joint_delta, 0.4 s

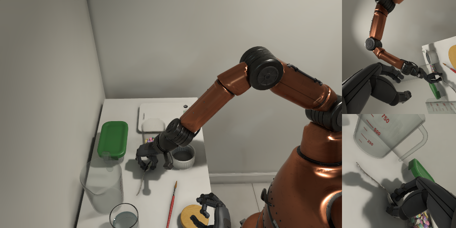R joints -19 54 -18 89 101 -19 -86, 632 -121 13, 4 -1 -100, 96 -27 5, 18, tips 13 16 104, 20 45 106, 5 48 105, -8 34 55. L joints 24 28 2 108 -112 -76 -16, 484 149 184, 68 -61 -41, 47 79 -39, 30, tips 13 -18 104, 20 -60 105, 5 -61 105, -8 -34 55. Torso joints 23. Camera 561 525 851, -2 -74 -68, -100 3 0

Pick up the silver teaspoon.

R500501499500499501502492t500508500i499498499m500496499r500500501 L500500500500500500500501t500500500i500500500m500500500r500500501
